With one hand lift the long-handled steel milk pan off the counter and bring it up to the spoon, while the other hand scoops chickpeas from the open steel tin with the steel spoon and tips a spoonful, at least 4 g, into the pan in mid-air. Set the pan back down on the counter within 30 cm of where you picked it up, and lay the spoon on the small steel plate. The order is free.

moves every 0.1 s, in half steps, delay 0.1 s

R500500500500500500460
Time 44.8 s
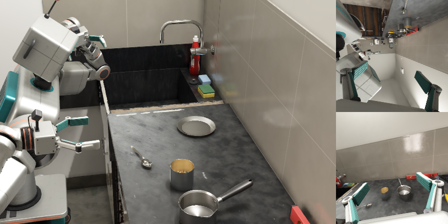C529 R448692564593507535535496407144e348762537 L420694725543507410589477540144e415760824

R508506502500500500460
R520516503502500502460
R544534506502500504500
R572552509504498508460
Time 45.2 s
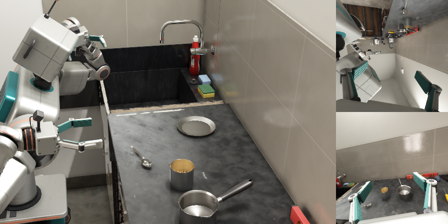C529 R450693564593507535535496407116e349762537 L420694725543507410589477540144e415760824

R595568515506498510460
R609578523509498514460e533496486
R616584534511498519460
R618584542513498525475
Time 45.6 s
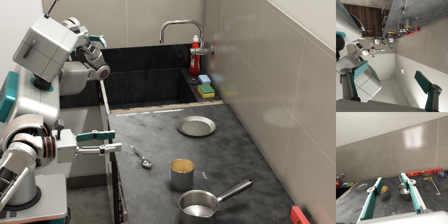C529 R466704567592512537537502407049e353762536 L420694725543507410589477540144e414760824

R620584548514500531500
R623582552512500537500e579434470
R623580554510502542500e601428471
R621578554508506546500e621428474
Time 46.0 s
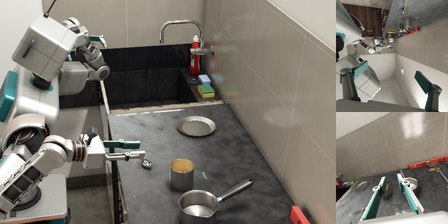C529 R482715574589524538536513408037e359756532 L420694725543507410589477540144e414760824

R619576552506510548500
R614572549502514548500
R608570543500518546500
R604570539498522546500
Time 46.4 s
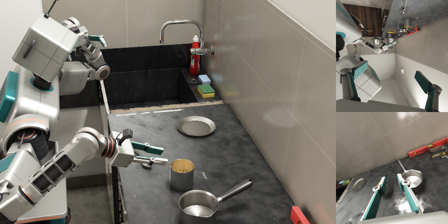C529 R500727581582544536528524407037e379745529 L420694725543507410589477540144e415760824

R596568533494526544500
R590566532492528542500
R581566528488530541500
R575566524488530541500
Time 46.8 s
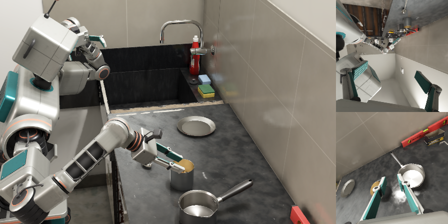C529 R515737587573564524510526404037e402739532 L420694725543507410589477540144e415760824

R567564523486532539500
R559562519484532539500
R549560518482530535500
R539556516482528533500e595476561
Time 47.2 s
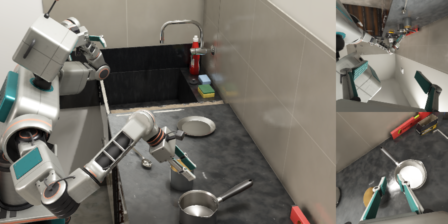C529 R526748591559581506487517402037e428737543 L420694725543507410589477540144e415760824

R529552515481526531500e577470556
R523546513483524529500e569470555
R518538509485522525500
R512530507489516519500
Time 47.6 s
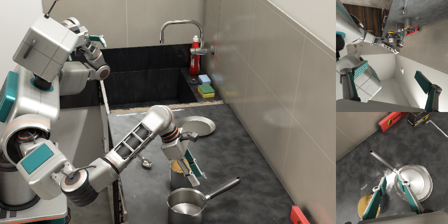C529 R530755593547588494474507404037e437734549 L420694725543507410589477540144e415760824

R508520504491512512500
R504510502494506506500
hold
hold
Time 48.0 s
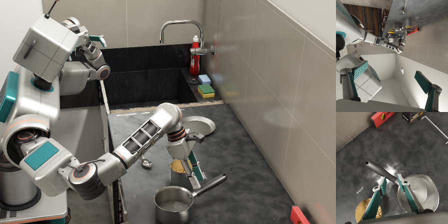C529 R531758593540591486468500405037e443732555 L420694725543507410589477540144e415760824

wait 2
R498498502
R488496505
R474490507500498500500
R445486513502496500500
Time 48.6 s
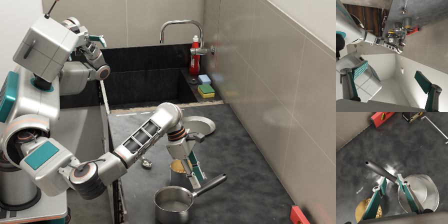C529 R531758593540591486468500405037e443732555 L420694725543507410589477540144e415760824

R417484518
R399496521502494500500
R399512521
R425536516500496502500
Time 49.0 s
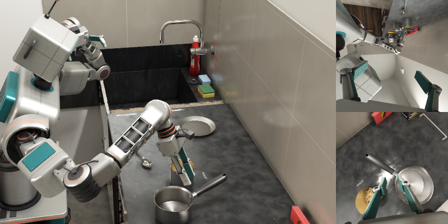C529 R521756596541590488470501405037e438732551 L420694725543507410589477540144e415760824

R458558508500496502500
R494572498
R516578493
R524570493
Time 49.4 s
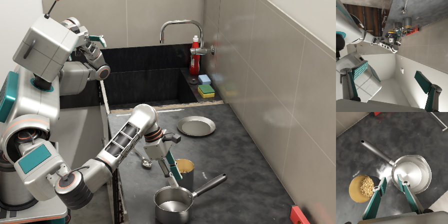C529 R512764597541590488472500404037e433736546 L420694725543507410589477540144e415760824

R524560493
R518540495
R510526498
hold
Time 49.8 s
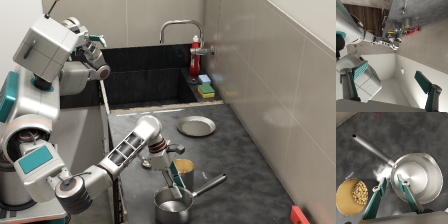C529 R516773596541591489472500404037e433739546 L420694725543507410589477540144e415760824

hold
hold
R500500500500500500463
hold
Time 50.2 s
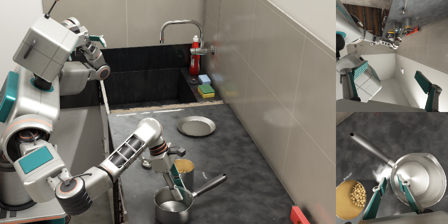C529 R516774596541591489472501404037e433739546 L420694725543507410589477540144e415760824

hold
hold
hold
hold
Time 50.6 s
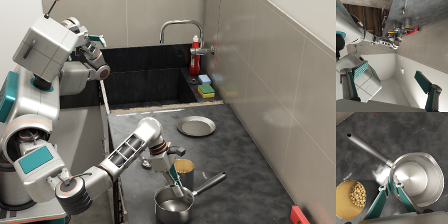C529 R516774596541590488472500404008e433739546 L420694725543507410589477540144e415760824

R502500500
R502494500
R502488500
R500474500
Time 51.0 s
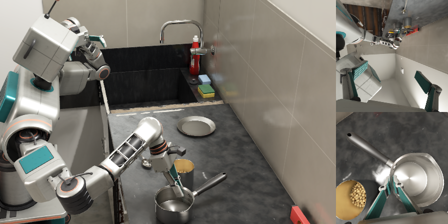C529 R516774596540591487472499404008e434739546 L420694725543507410589477540144e415760824

R500466500
R500462500
R500466498
R500474500
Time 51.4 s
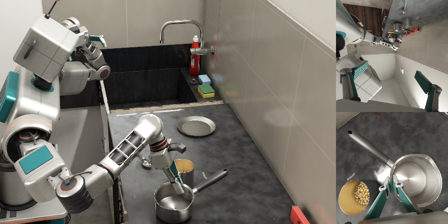C529 R516769596541591489472501404007e434738546 L420694724543507410589477540144e415760824

hold
hold
hold
hold
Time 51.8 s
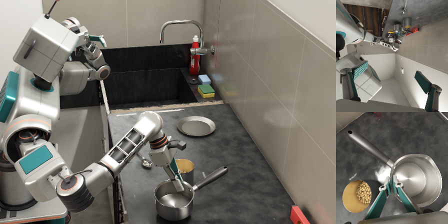C529 R516767596541591489472501404007e434737547 L420694725543507410589477540144e415760824

hold
R504498504498496500500
R510496510496488500500
R523494519496476500500
R533494526496466500500
R542494532498458500500
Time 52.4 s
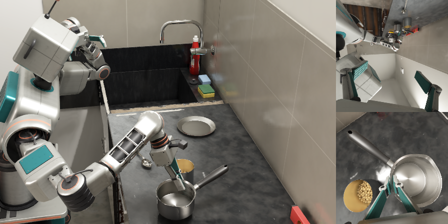C529 R518767597541591490477500403007e435737547 L420694725543507410589477540144e415760824

R544494536498454498500
R544494536498452498500
R542496536498452498500
R542498536498452500500
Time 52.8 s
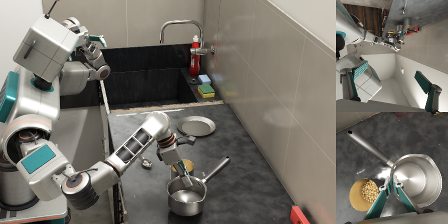C529 R524766602542591500500499400007e438737550 L420694725543507410589477540144e415760824

R540498536500452500500
R540496536500452498500
R538496534500452498500
R538496534500452498500
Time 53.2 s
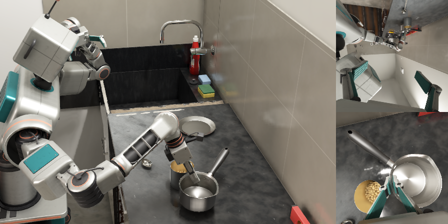C529 R531766608540591512529500404007e443737554 L420694725543507410589477540144e415760824

R536498534498452498500
R534498534498450498500
R532498535498452498500
R532496533500452498500
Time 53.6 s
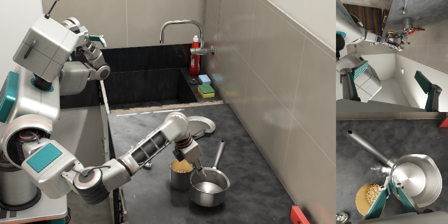C529 R537767614536591521553499415007e447737558 L420694725543507410589477540144e415760824

R532498531500452500500
R532500531500452500500
R529504529500452498500
R527508527500456498500
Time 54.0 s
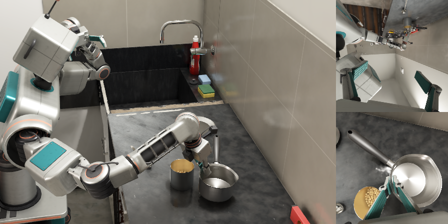C529 R541767619528591530573500432007e453736565 L420694725543507410589477540144e415760824

R523516523500460498500
R517526519498468498500
R513532513498476498500
R506532508
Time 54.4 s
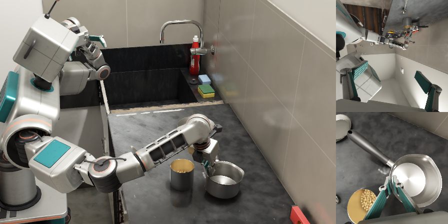C529 R545770622521591535586500449007e456736570 L420694725543507410589477540144e415760824

R504526504500492498500
hold
hold
R500508500502498502500
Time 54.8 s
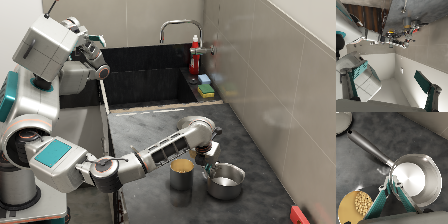C529 R546773623522591535588498452007e456737570 L420694725543507410589477540144e415760824

hold
hold
hold
hold
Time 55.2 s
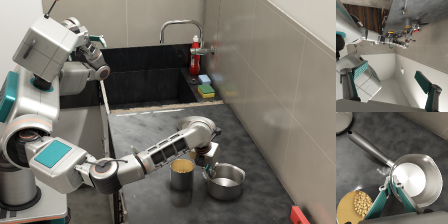C529 R546773623522591535588497453007e456738569 L420694725543507410589477540144e415760824

R500506502502498506530
hold
hold
hold
R498494500
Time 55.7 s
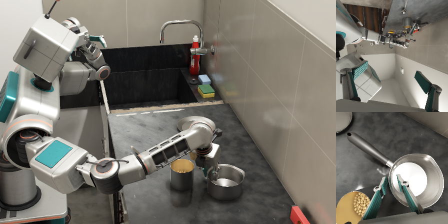C529 R546774623520591536588499453037e457738570 L420694725543507410589477540144e415760824

R498488496
R496478490 L504500500500500500460
R491454480 L516500495504498500460
R485432473502502500494 L533498488508496502460
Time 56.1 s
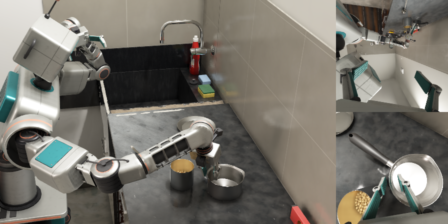C529 R545773623520591537589500454037e457737570 L420694725543507410589477540144e415760824

R477414473504504500500 L569498479514492503460
R467404478508508502500 L601496469522490507460
R456394492516514503500 L624496460526486507460
R444386509522522507500 L636498455530484507500e529412475
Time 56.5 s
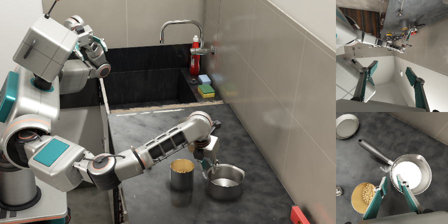C529 R543761619521590538588500452031e455732568 L428694722545513412588476541084e416755824

R435388523528528509500 L638506447534482504500e532410464
R430392533531532513500 L637516441536482502500e536410454
R426408540531534517500 L633528433540482498500
R424424544527536521500 L629538430542482494500
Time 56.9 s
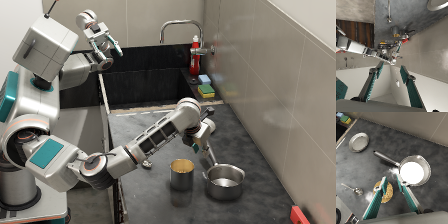C529 R534744621523586546580510441031e450729563 L449694715550529419586472543057e421742819

R424440548525538523500 L625546432541482488500
R426452550523538525500 L619550436541484482500
R428464550519538525500 L613554442539486474500
R432476551515538527500 L612558449537488468500
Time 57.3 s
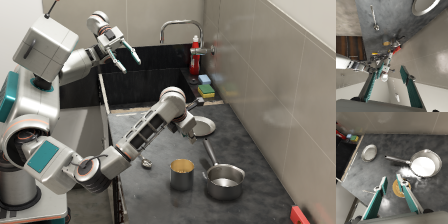C529 R521733629524581554563529428031e446729558 L470701703559544433580457542057e427728809

R434486553511538529500 L606562455534494464500
R436494553509540530500 L600564461532498460500
R438500553507540530500 L594568463530504458500
R440508553505542528500e502494504 L588572464528510459500
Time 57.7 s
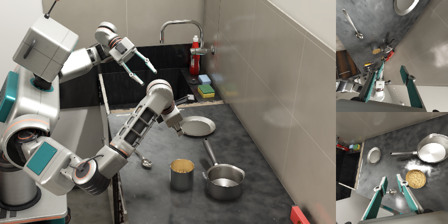C529 R511731637523581554542541419031e446730558 L487711697570544443569437535057e430728804

R444514553503542528500 L580578460524516459500
R446518553501542526500 L574582458522522459500e515582485
R448522553499542526500 L568592455520526461500
R453528554497544526500 L568600451518530463500
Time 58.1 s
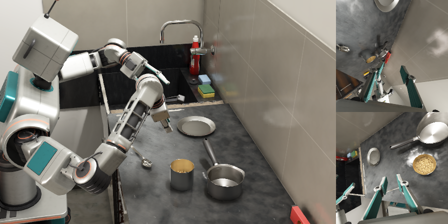C529 R503732643523583550520546414031e446729558 L498721692573538444557421522057e432735802

R456532552497546524500 L568604449516532463500
R456534552495546522500 L567606447516534463500
R458538552493546520500 L571606446516532463500
R460542552491546520500 L574604448516530465500
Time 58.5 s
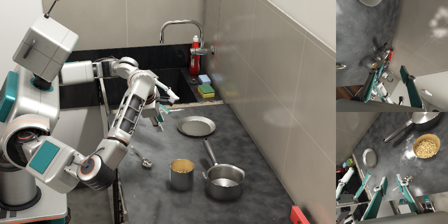C529 R496737651524587543493546411031e449729562 L508736684570530435543410505057e433749799

R462544552491546518500 L576592454516524467500
R464544552489546517500 L574578462517518471500
R466546550487546515500 L572562466519512473500
R466550548485546515500 L571554473519508475500
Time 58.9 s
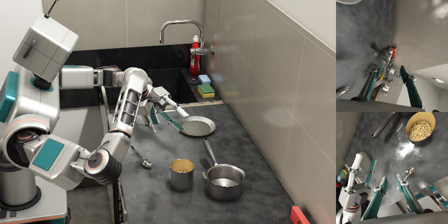C529 R490743659524591533468539414031e454727569 L520751677565525428527404491057e435757793

R466552546481546513500 L569546475517508475500
R464552542479544511500 L565542477517506477500
R466552540476542509500 L555534481513504481500
R466552536474540507500 L541526486511502485500
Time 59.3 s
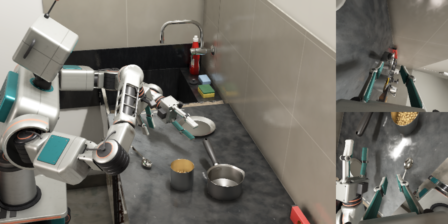C529 R485751666523596518445528422031e460724579 L530759673564523427513403481057e437757787

R469548530472538505500 L526514493
R471542523472534503500 L514508497
R475534515470532501500
R476530507470528499500e507454568
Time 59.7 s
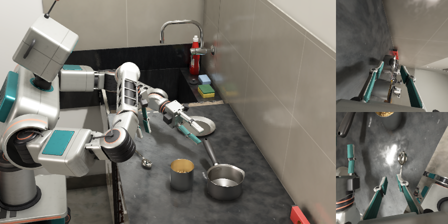C529 R479759672522598497427515433031e464719594 L536762671565523427507403476057e438756782

R478526503470526499500e501448566
R478526503470526499500e499450564
R480524503472524499500e497454566
R480522503472524499500e495456564
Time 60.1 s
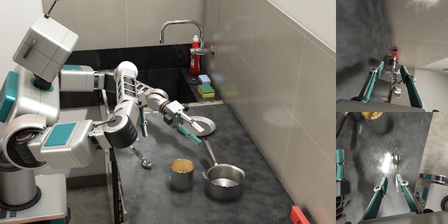C529 R476763672521596481419506441031e465713601 L536762671565523428507403476057e438756782

R484518501478520499500e495466554
R488512501484514499500
R494508500490508498500
hold
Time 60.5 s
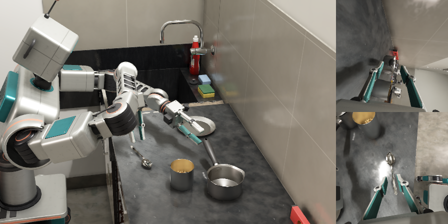C529 R473766673519592466413499451031e464707611 L536762671565523428507403476057e438756782

hold
hold
hold
R500510500 L506502490
R500522498500502500500 L513506479
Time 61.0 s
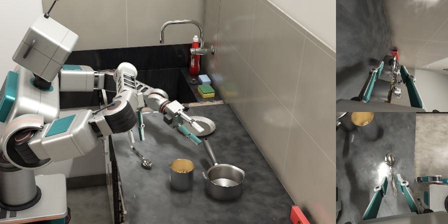C529 R473766673519591464413499452031e464706612 L536762671565523428507403476057e438756782

R500542496498502498500 L524512461
R502558494 L537518446
R502566494498502496500 L543522436
R502566494 L547522436
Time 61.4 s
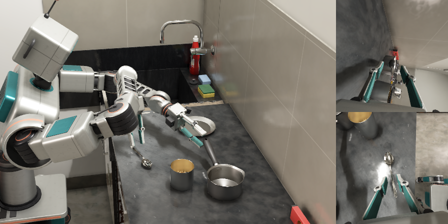C529 R473773672519591463412499452031e466711612 L539764665565523427507403476057e440755773

R502554496 L543518444
R500542496 L538514454
R500526498 L527508469
R502516500 L517506481
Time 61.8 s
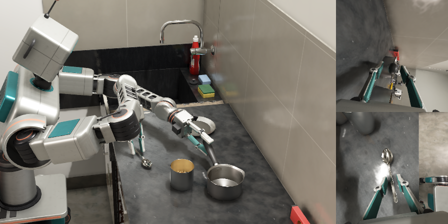C529 R473780672520591462412500453031e467715612 L545767658565523427507403476058e441754763

hold
R500506500
hold
R500506500500500500490 L502500500500500500460
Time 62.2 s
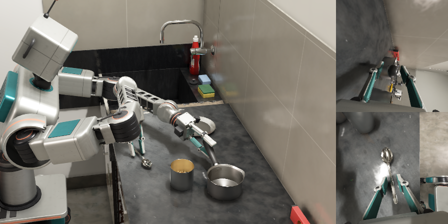C529 R473781671520591463412500453031e467716612 L547767655565523428507403476057e441755758

R500506500500500500490 L502498500500500498460
R500506500500500500490 L500498500500500498460
R502506500500500500478 L502498500500500500460
L500500500500500500471
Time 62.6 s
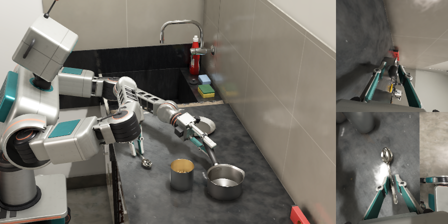C529 R473781672520591463412500453018e468716612 L547768655565522428507403476021e441755758

L500496500
R500502500 L500496500
R500496500 L500488500
R500486500 L500478500
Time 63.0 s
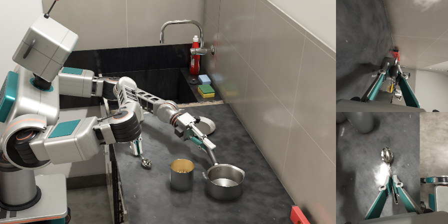C529 R473782672520591463412500453007e468716612 L547767655565523428507403476021e441754758

R500466500 L500458500
R500446500 L498438500
R500434500 L498426500
R500432500 L498426502494500498500
